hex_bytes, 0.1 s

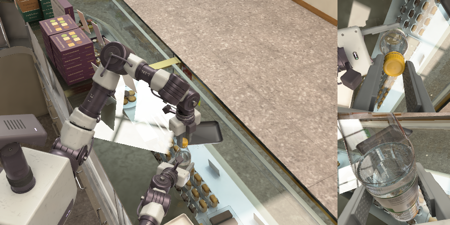R 64 1141 947, 42 38 83, 89 0 -45, 61. L 59 1019 935, 0 100 0, 79 0 61, 30. Camera 1224, 0 68 73, 100 0 0

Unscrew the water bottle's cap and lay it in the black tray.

8008008008008008007688018037F88027F5593D34
